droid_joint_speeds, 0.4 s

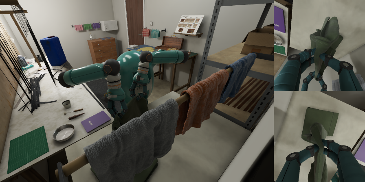R joints 86 85 -52 104 -85 101 7, 454 -356 1133, 20 -9 -97, -82 -56 -12, 0, tips 0 -8 143, 12 8 145, -12 8 145. L joints 111 19 -63 89 -90 76 125, 378 -207 1131, 18 -42 -89, 88 48 -5, 1, tips 0 9 143, 12 -9 145, -12 -10 145. Torso joints 486. Base. Camera 880 -492 1554, -73 42 -54, 53 85 -5

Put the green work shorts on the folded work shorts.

[0.01, -0.01, 0.00, 0.01, 0.00, 0.01, 0.02, 1.00, 0.000, 0.000, 0.000, 0.000, 0.000, 0.000, 0.000, 0.000, 0.000, -0.01, 0.02, 0.01, 0.04, 0.00, 0.00, 0.01, 1.00, 0.000, 0.000, 0.000, 0.000, 0.000, 0.000, 0.000, 0.000, 0.000, 0.000, 0.021, -0.132, -0.370]
